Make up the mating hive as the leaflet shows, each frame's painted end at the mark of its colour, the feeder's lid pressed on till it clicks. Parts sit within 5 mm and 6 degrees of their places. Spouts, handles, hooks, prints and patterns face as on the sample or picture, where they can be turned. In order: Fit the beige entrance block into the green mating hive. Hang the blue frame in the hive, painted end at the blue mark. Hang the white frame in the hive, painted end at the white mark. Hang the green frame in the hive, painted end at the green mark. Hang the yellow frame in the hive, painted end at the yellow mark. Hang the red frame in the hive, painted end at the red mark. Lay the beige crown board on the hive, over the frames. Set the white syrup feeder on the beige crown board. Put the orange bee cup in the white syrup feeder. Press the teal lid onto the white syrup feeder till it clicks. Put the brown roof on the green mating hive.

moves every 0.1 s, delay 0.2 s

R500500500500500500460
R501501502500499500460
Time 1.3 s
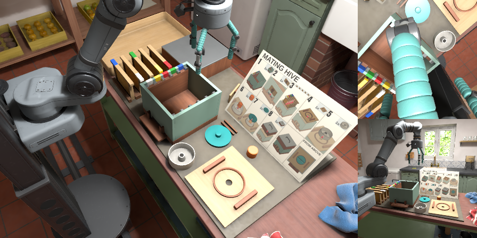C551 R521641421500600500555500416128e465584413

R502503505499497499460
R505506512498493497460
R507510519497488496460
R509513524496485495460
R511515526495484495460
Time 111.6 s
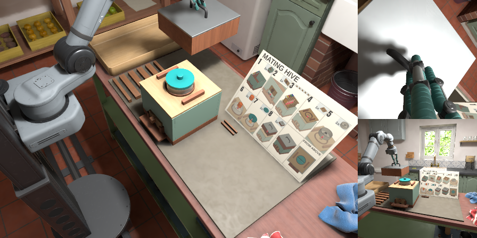C551 R521647517537589525573455551019e450591462

R487482446
R487488445
R487492444
R486498444499500501500e475489469
R486502444e476492472
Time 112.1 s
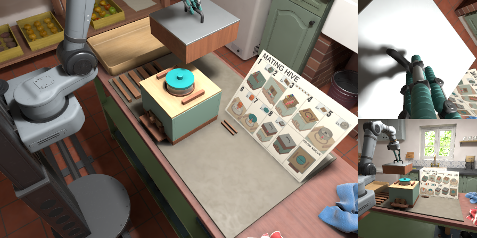C551 R514637489537589526573455551019e437578442

R486508444e477494473
R486512445e479496475
R487517446e481498478
R488520450
R489522456
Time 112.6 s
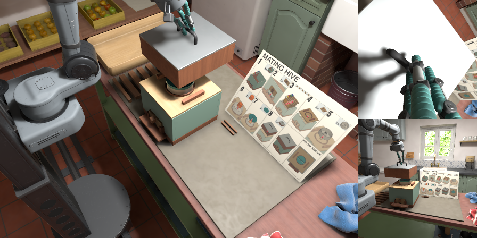C551 R507641460537589526573455552019e424573426

R490522464
R493517476
R496512487
R498505495
hold
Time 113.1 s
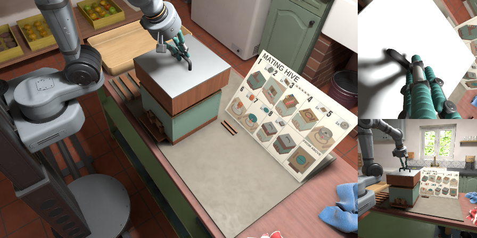C551 R502653442537589526573455552019e418573418

hold
R499498500501500500500
hold
R499500500
R499503499
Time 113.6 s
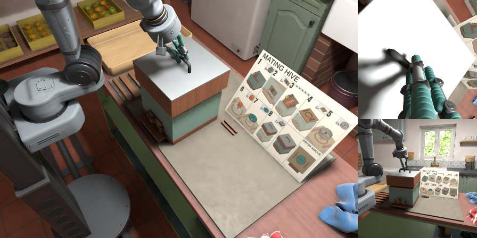C551 R502654441536590526573456552019e418573418

R499507500
R499510499500501500500
R499510499
R499509499
R499508500
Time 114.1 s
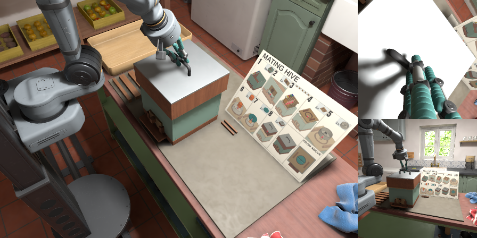C551 R502658441536590525574456551019e419573418

R499507500
R499505500
R499503500
R499501499
hold
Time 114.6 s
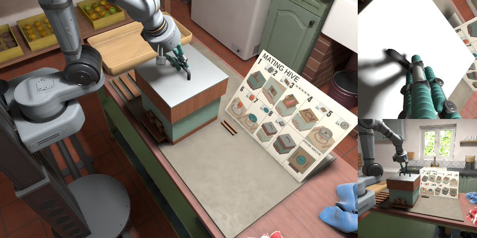C551 R502662441537590525574456551019e421573418

hold
R500498500
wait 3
R500500500500500500512
hold
hold
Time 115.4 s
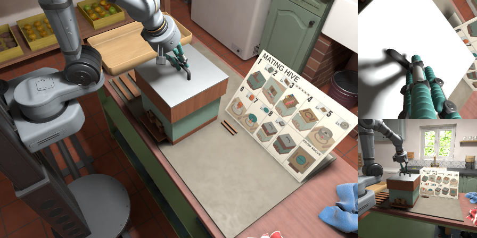C551 R502662441536590525574456551019e421573418

hold
hold
hold
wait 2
R498497498
R495491496500500500540
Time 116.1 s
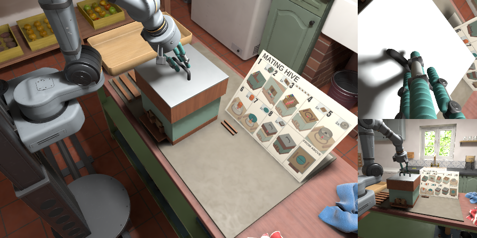C551 R502662441536590525574456551032e421573418

R491480493500500500540
R489472492500500500540
R488471492500500500540
R489473493500500501533e485502507
R491475493e489501521
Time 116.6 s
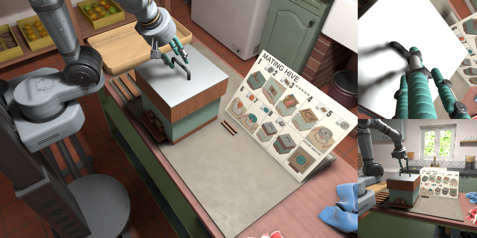C551 R498653438537589525573455551051e414574417

R490474494e491500526
R489472493e492499523
R491477493e495499516
R494486495e498500509
R498494498e500500504
